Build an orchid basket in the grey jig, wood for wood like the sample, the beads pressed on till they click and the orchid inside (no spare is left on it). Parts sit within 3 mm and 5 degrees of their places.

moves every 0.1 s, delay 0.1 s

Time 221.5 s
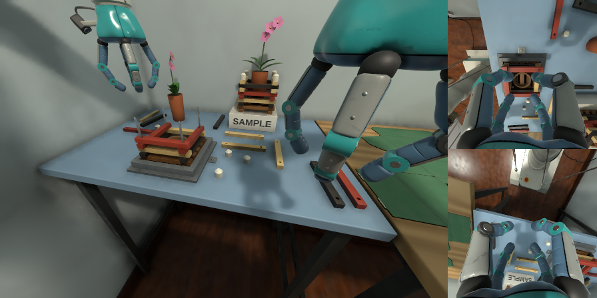C534 R529519279500600500425500566043t500472623i528500623m500529623r472500623e595437275 L450514341500600500445500583044t500528623i529500623m500471624r472500623e402430295 E512533

L469518536501501500500
L472525533
L474530531
L477535529
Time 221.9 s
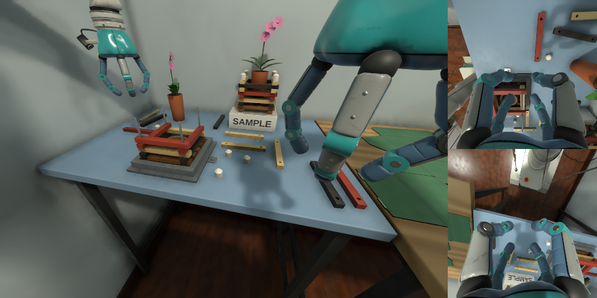C534 R529519279500600500425500566043t500472623i528500623m500529623r472500623e595437275 L436522357500600500445500584044t500528623i529500623m500471624r472500623e401440300 E512533

L479538525
L483539520
L488535514
L493526508
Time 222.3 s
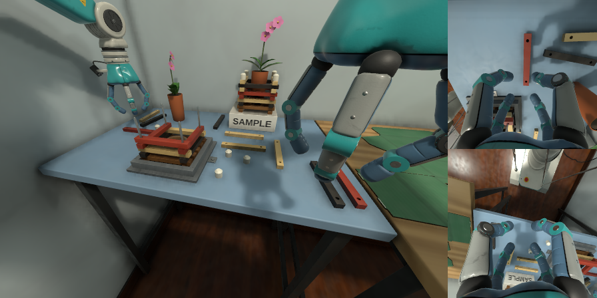C534 R529519279500600500425500566043t500472623i528500623m500529623r472500623e595437275 L427540368500600500445500584044t500528623i529500623m500471624r472500623e405455305 E512533

L497515504
L499506501
hold
hold
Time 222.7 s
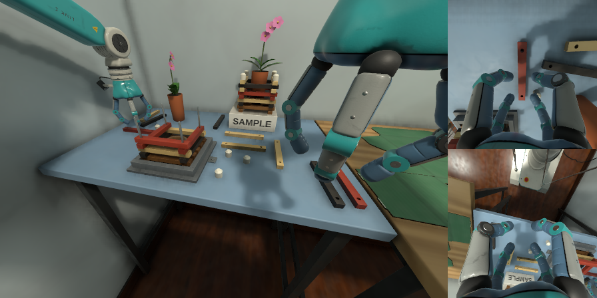C534 R529519279500600500425500566043t500472623i528500623m500529623r472500623e595437275 L425548370500600500445500584044t500528623i529500623m500471624r472500623e407462307 E512533

L498507499
L497515500
L498517500500501500500
L500514499
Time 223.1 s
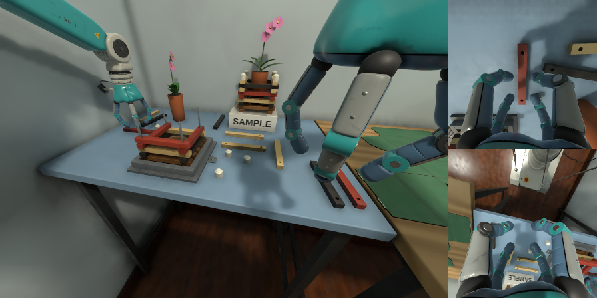C534 R529519279500600500425500566043t500472623i528500623m500529623r472500623e595437275 L424552370500600500445500583044t500528623i529500623m500471624r472500623e408465308 E512533

L500508499
L500503499
hold
L500499499
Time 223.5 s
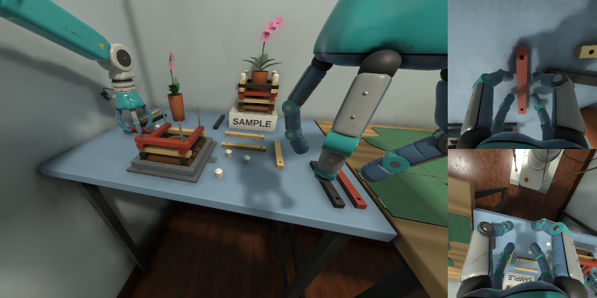C534 R529519279500600500425500566043t500472623i528500623m500529623r472500623e595437275 L424557370500600500446500584044t500528623i529500623m500471624r472500623e409468308 E512533

hold
hold
L500500499t500492500i491500500m500509500r508500500
Lt500489500i488500500m500513500r512500500
Lt500489500i489500500r511500500
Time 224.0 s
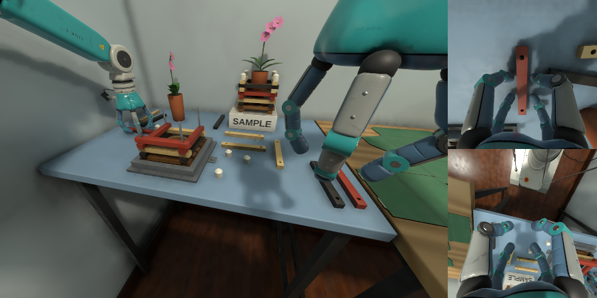C534 R529519279500600500425500566043t500472623i528500623m500529623r472500623e595437275 L424557370500600500446500584036t500524623i525500624m500475624r475500623e409468308 E512533

Lt500496499i493500497m500508497r507500498
Lt500491495i485500492m500515492r514500493
Lt500486492i478500488m500522488r521500488
Lt500485492m500521488r521500488
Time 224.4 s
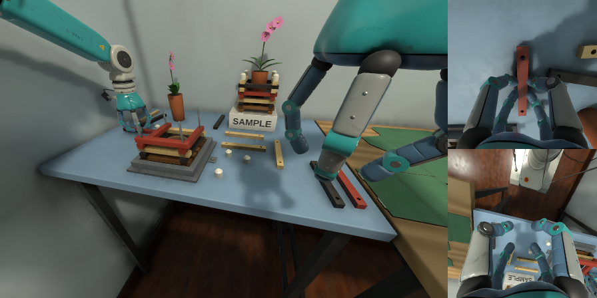C534 R529519279500600500425500566043t500472623i528500623m500529623r472500623e595437275 L424557370500600500446500584022t500518622i517500622m500483622r482500622e409469308 E512533

Li481500490m500520489
Lt500487493
L500494499
L501488499
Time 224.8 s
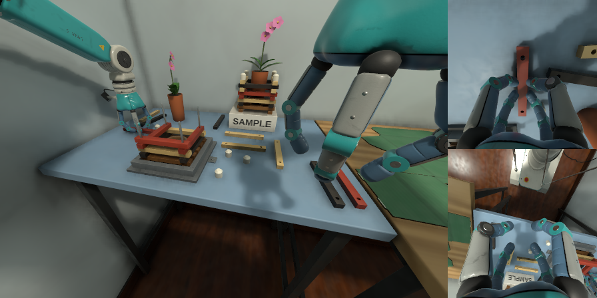C534 R529519279500600500425500566043t500472623i528500623m500529623r472500623e595437275 L424557370500600500446500584020t500517622i516500622m500483622r483500622e409469308 E512533

L508476500
L517467501
L527464500500499499500e510474500
L535466496e515474502
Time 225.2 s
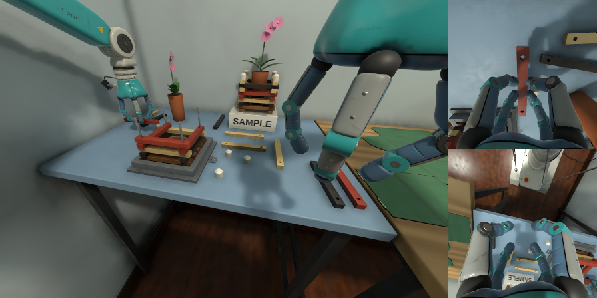C534 R529519279500600500425500566043t500472623i528500623m500529623r472500623e595437275 L429546371500600500446500584020t500517622i516500622m500483622r483500622e409462308 E512533

L540467492e514478502
L540470488e512480500
L539471485
L539472480
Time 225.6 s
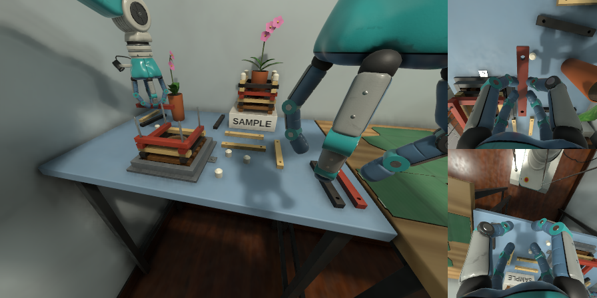C534 R529519279500600500425500566043t500472623i528500623m500529623r472500623e595437275 L447533368501600500445500584020t500517622i516500622m500483622r483500622e415452308 E512533

L538474475
L536477472500499500500
L532481470
L527486469
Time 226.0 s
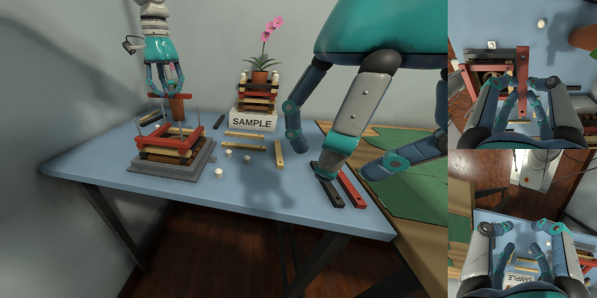C534 R529519279500600500425500566043t500472623i528500623m500529623r472500623e595437275 L463522357500600501444500583020t500517622i516500622m500483622r483500622e419441306 E512533

L519493475499500500500
L510499483
L504501491
hold
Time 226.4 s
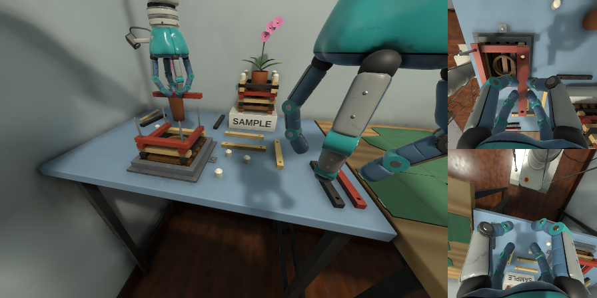C534 R529519279500600500425500566043t500472623i528500623m500529623r472500623e595437275 L471521348500600500444500583020t500517622i516500622m500483622r483500622e421436305 E512533

hold
L500499499
L500501499
L500503499i481501490m499519490r520501489
L500504499i481501490m499519490r520501489
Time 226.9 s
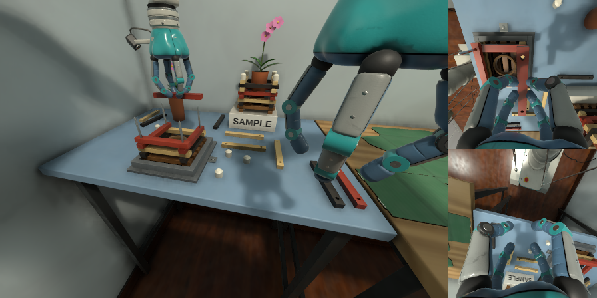C534 R529519279500600500425500566043t500472623i528500623m500529623r472500623e595437275 L471521348500600500444500583020t500517622i516500622m500483622r483500622e421436305 E512533

L500505499501499500500i481501490m499519490r520501489
L500505499i481501490m499519490r520501489
L500504499i481502490m499519490r520502489
L500504499i481502490m499519490r520502489
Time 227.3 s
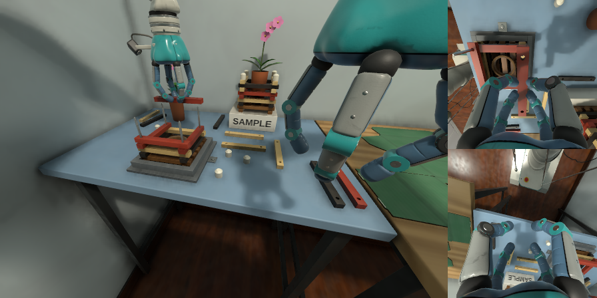C534 R529519279500600500425500566043t500472623i528500623m500529623r472500623e595437275 L471524348500600500444500583020t500517622i516500622m500483622r483500622e421437305 E512533

L500504499t500486493i481502490m499519490r520502489
L500503499i481502490m499519490r520502489
L500503500i481502490m499519490r520502489
Li481502490m499519490r520502489
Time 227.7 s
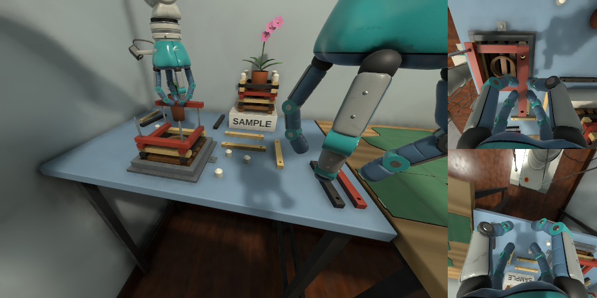C534 R529519279500600500425500566043t500472623i528500623m500529623r472500623e595437275 L471526348500600500444500583020t500517622i516500622m500483622r483500622e421438306 E512533

Li481502490m499519490r520502489
Li481502490m499519490r520502489
Li481502490m499519490r520502489
L499499499i481502490m499519490r520502489
L499500499i481502490m499519490r520502489
L500503499i481502490m499519490r520502489
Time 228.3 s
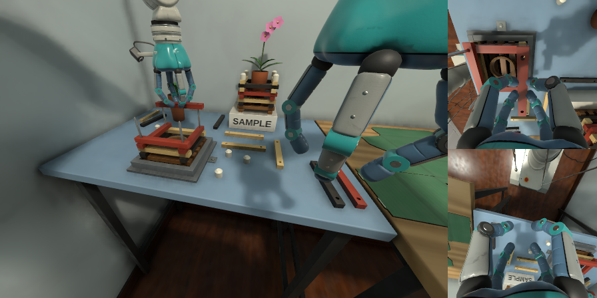C534 R529519279500600500425500566043t500472623i528500623m500529623r472500623e595437275 L471527348500600500444500583020t500517622i516500622m500483622r483500622e421439306 E512533

L500511499i481502490m499519490r520502489
L500519500i481502490m499519490r520502489
L500522500i481502490m499519490r520502489
L500521500i481502490m499519490r520502489
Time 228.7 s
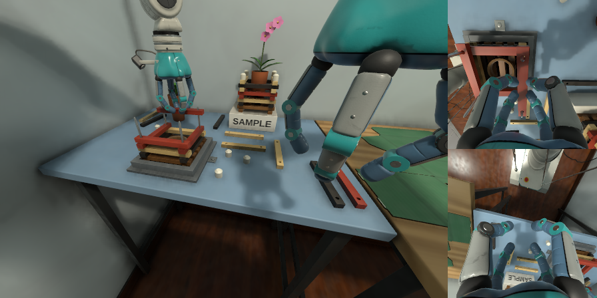C534 R529519279500600500425500566043t500472623i528500623m500529623r472500623e595437275 L471532348500600500444500583020t500517622i517500622m500483622r483500622e422441307 E512533

L500515500i481502490m499519490r520502489
L500507500i481502490m499519490r520502489
L500502500500500500500i481502490m499519490r520502489
Li481502490m499519490r520502489
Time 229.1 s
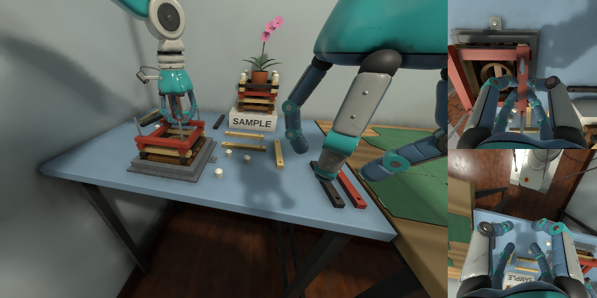C534 R529519279500600500425500566043t500472623i528500623m500529623r472500623e595437275 L471539348500600500444500583020t500517622i517500622m500483622r483500622e424446308 E512533

Li481502490m499519490r520502489
Li481502490m499519490r520502489
Lt500490495i486502493m499515493r515502492
L500499500t500496498i495501498m500505498r506501498
L500500500t500501500i501500500m500499500r499500500
Lt500502500i502500500m500498500r498500500
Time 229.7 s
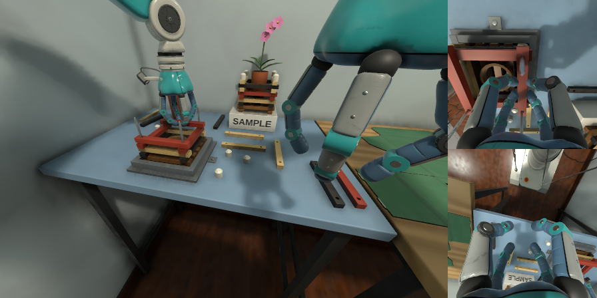C534 R529519279500600500425500566043t500472623i528500623m500529623r472500623e595437275 L471540348500600500444500583022t500518622i517500622m500482623r483500622e424446309 E512533

Lt500503500i503500500m500497500r497500500
Lt500504500i503500500m500497500r496500500
Lt500509500i509500500m500491499r491500500
L500499499t500507501i510500500m500490500
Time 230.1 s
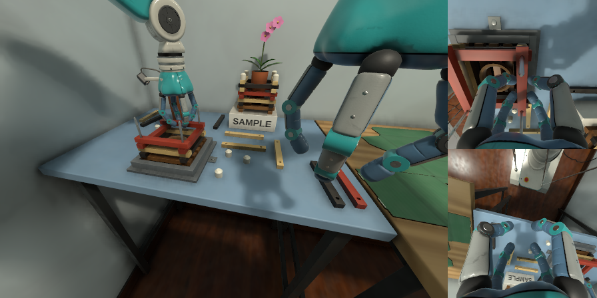C534 R529519279500600500425500566043t500472623i528500623m500529623r472500623e595437275 L471540348500600500444500583030t500522622i521500623m500478623r479500622e424446309 E512533

L500497499i507500500m500493500r494500501
L500490498i503500501m500498501e501492498
L500481498t500501500
L501470499i499500500
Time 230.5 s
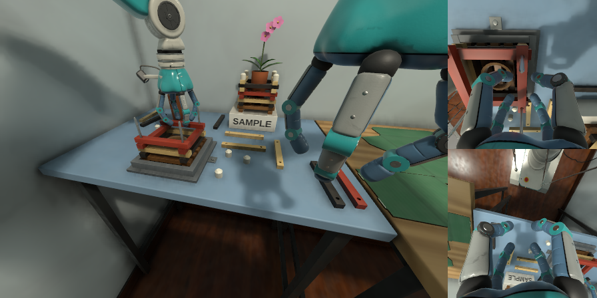C534 R529519279500600500425500566043t500472623i528500623m500529623r472500623e595437275 L471537348500600500444500583044t500528623i529500623m500471623r472500623e424445308 E512533

L506464498i499500500
L521464496
L535470495
L545485495
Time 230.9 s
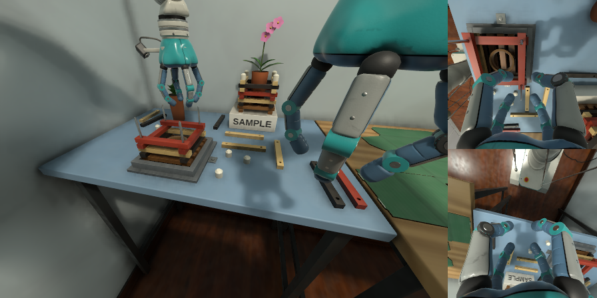C534 R529519279500600500425500566043t500472623i528500623m500529623r472500623e595437275 L478523347500600500444500583044t500529623i529500623m500471623r472500623e425438306 E512533

L549500494
L548513494500499500500
L545522495
L541530496500499500500
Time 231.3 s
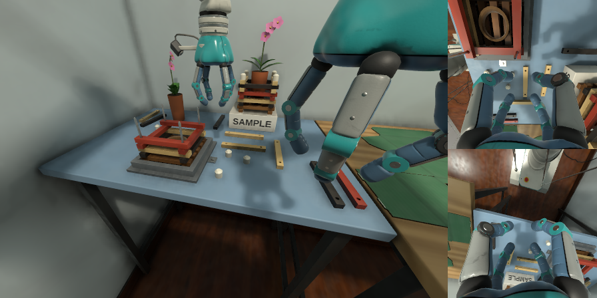C534 R529519279500600500425500566043t500472623i528500623m500529623r472500623e595437275 L498525346500600500443500582044t500529623i529500623m500471623r472500623e441440307 E512533

L536534496
L529537496
L521535497
L512528498
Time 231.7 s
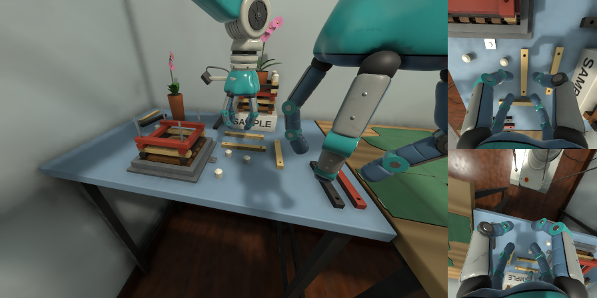C534 R529519279500600500425500566043t500472623i528500623m500529623r472500623e595437275 L513541344500600499442501582044t500529623i529500623m500471623r472500623e457454307 E512533

L506518500
L502508500
hold
L499498499501499500500
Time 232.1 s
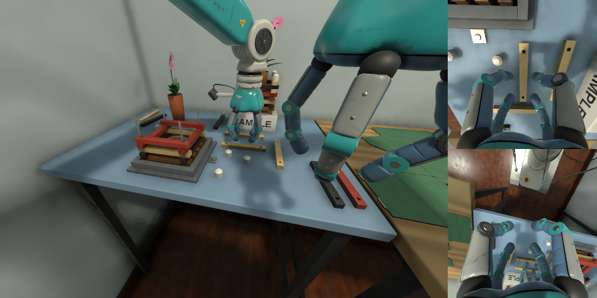C534 R529519279500600500425500566043t500472623i528500623m500529623r472500623e595437275 L516549344500600499442500582044t500529623i529500623m500471623r472500623e462463307 E512533

hold
hold
L500499499
L500501500500501500500
L499504501
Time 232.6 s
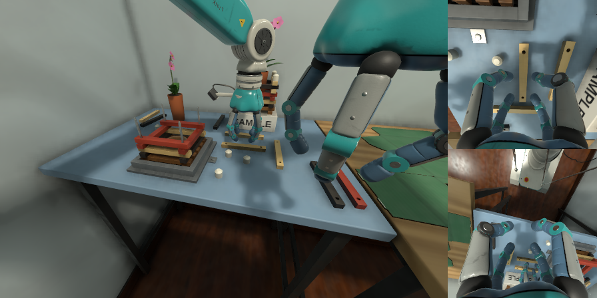C534 R529519279500600500425500566043t500472623i528500623m500529623r472500623e595437275 L515549344500600500442500581044t500529623i529500623m500471623r472500623e462462307 E512533

L499504501500501500500
L500503500
L500504499
L500504499
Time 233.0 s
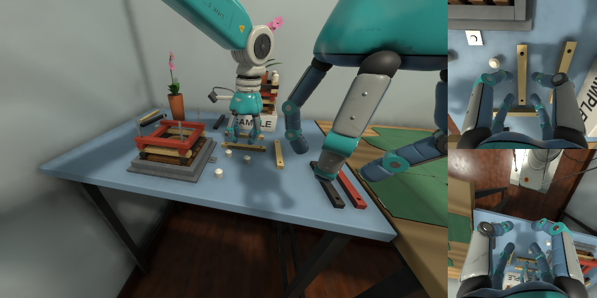C534 R529519279500600500425500566043t500472623i528500623m500529623r472500623e595437275 L515551345500600500443500582044t500529623i529500623m500471623r472500623e462464307 E512533

L500504500
L500504500
L500505499
L500504499
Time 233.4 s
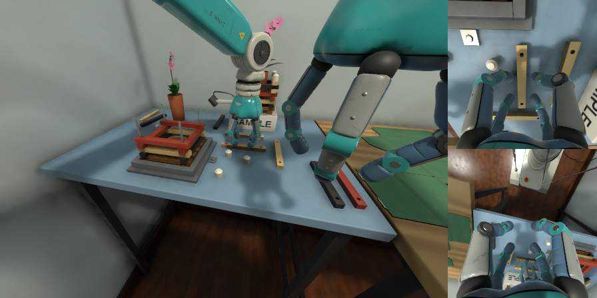C534 R529519279500600500425500566043t500472623i528500623m500529623r472500623e595437275 L515553345500600500443500582044t500529623i529500623m500471623r472500623e463466306 E512533

L499504499
L499504500
L500504500
L500502499
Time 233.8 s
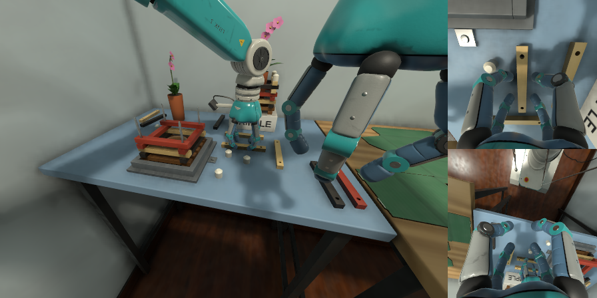C534 R529519279500600500425500566043t500472623i528500623m500529623r472500623e595437275 L515556345500600500443500582044t500529623i529500623m500471623r472500623e463468306 E512533

hold
hold
hold
L500499500t500493500i492500500m500508500r508500500
L500500500t500489500i488500500m500513500r513500500
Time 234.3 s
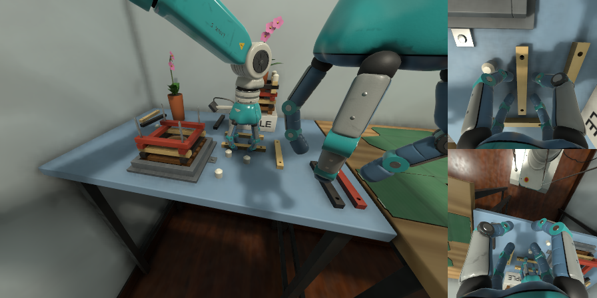C534 R529519279500600500425500566043t500472623i528500623m500529623r472500623e595437275 L515557345500600500443500582044t500529623i529500623m500471623r472500623e464469306 E512533

Lt500489501i488500500
Lt500496498i492500497m500508497r508500497
Lt500491496i485500493m500515493r514500493
Lt500486492i479500488m500522488r521500488
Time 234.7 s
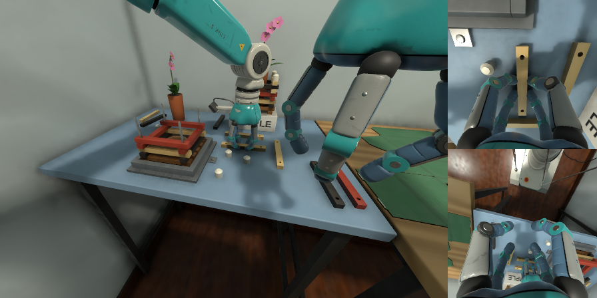C534 R529519279500600500425500566043t500472623i528500623m500529623r472500623e595437275 L515557345500600500443500582024t500519624i519500624m500481624r481500624e464470306 E512533

Lt500485493i480500489m500521488r521500488
hold
L500497499t500487493
L500493499
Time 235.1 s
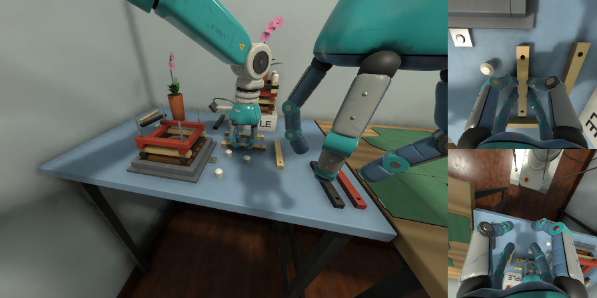C534 R529519279500600500425500566043t500472623i528500623m500529623r472500623e595437275 L515557345500600500443500582020t500517622i516500622m500483622r483500622e464469306 E512533

L499486499500501500500
L494471498500507500500
L487458497500514500500
L480452497500521500500
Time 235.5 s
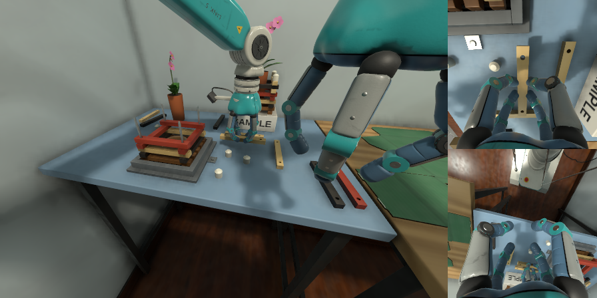C534 R529519279500600500425500566043t500472623i528500623m500529623r472500623e595437275 L514548345500600500449500586020t500517622i516500622m500483622r483500622e461464307 E512533

L475452496499526500500
L470454496499530500500e466463501
L466456495500532500500e461465498
L463460494500533500500
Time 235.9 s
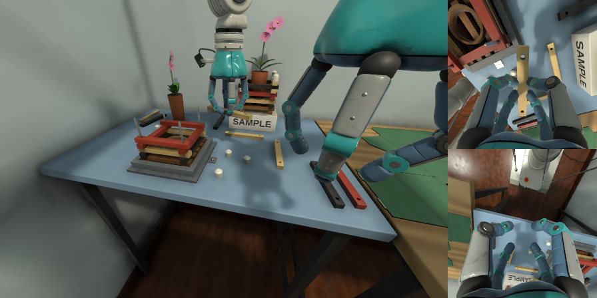C534 R529519279500600500425500566043t500472623i528500623m500529623r472500623e595437275 L502528343500600500489500599020t500517622i516500622m500483622r483500622e447446308 E512533

L460464495499534501500
L455469495499535501500
L451476494499534500500
L449487494500533500500
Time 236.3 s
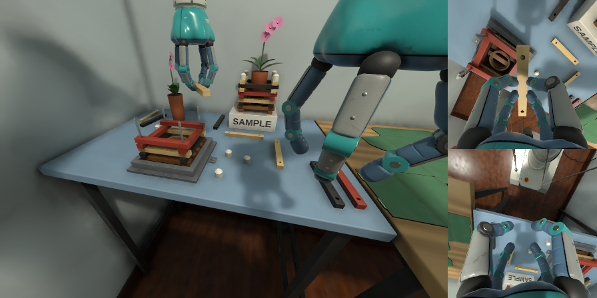C534 R529519279500600500425500566043t500472623i528500623m500529623r472500623e595437275 L483513341500600500540500592020t500517622i516500622m500483622r483500622e427436306 E512533

L448498494500531500500
L452510495500527500500
L460520496500522501500
L473522497499516501500e483508496
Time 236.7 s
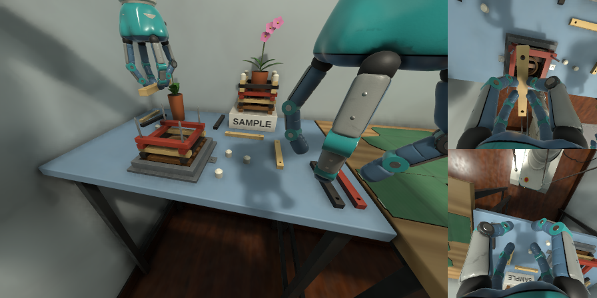C534 R529519279500600500425500566043t500472623i528500623m500529623r472500623e595437275 L462515339501600501575499566020t500517622i516500622m500483622r483500622e406436300 E512533

L486516498499510500500
L494508499
L498502499i481501490m499520489r521501489
Li481501490m499520489r521501489
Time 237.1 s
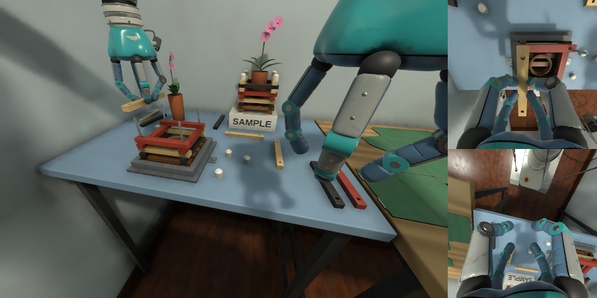C534 R529519279500600500425500566043t500472623i528500623m500529623r472500623e595437275 L456521338500600499583500555020t500517622i516500622m500483622r483500622e401439299 E512533

Li481501490m499520489r520501489
Li481501490m499520489r520501489
L501501499i481501490m498520489r520501489
L501503499i481501490m498520489r521501489
L501504499i481501490m498520489r521501489
